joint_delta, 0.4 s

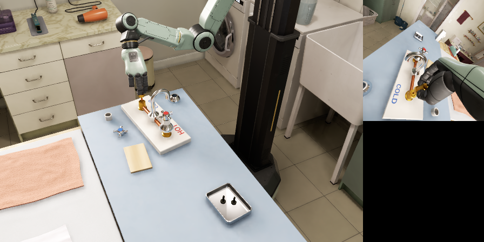R joints 6 22 95 39 -107 -68, 597 69 126, 1 0 -100, 23 97 0, 11, tips 20 38 149, 31 67 150, 9 70 150, -14 52 67. Torso joints 798. Base. Camera 1003 1190 957, -36 -67 -65, -88 47 0

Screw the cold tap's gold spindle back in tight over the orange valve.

R500504490499494497489t502520494i498491497m499490496r500500500 B500500500
